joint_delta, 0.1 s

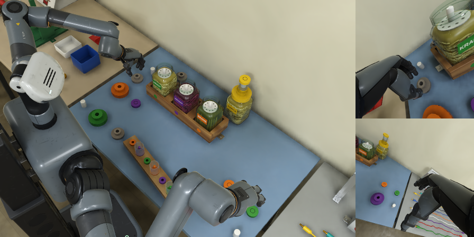R joints -39 76 83 121 100 -97 12, 338 -503 330, 0 0 -100, 100 0 0, 96, tips 17 -13 122, 29 106 123, 6 107 125, -18 107 121. L joints 70 99 -75 124 -117 57 -112, 500 283 69, 1 0 -100, -97 -25 0, 38, tips 16 -19 123, 26 -74 125, 6 -74 124, -13 -41 67. Torso joints 550. Base. Camera -1 -706 1207, 35 47 -81, 81 -58 1

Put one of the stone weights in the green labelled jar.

R500499500500500500500500 L487489495498474497526501t500500500i500500500m500499500r500500500 B500500500
